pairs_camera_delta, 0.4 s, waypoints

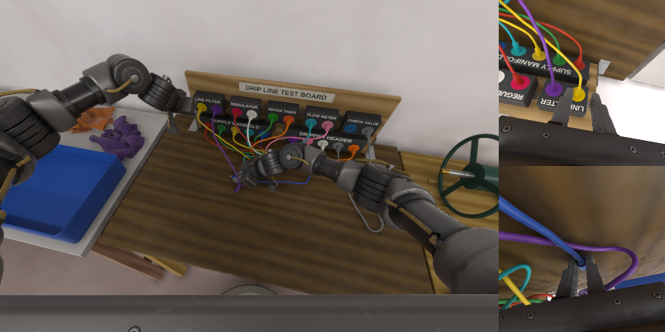R -46 45 839, -61 26 75, -35 76 -55, 14. L -212 -190 758, 12 0 99, -98 -17 12, 28. Base. Head 0 54. Camera 723, 0 -58 -81

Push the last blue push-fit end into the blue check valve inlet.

R: position x=+9 y=+3 z=-6 rotation rx=-0.2 ry=+0.0 rz=-0.1 grip=-14 | L: position x=+0 y=+0 z=+0 | base forward=+0 left=+0 turn_left=+0.0
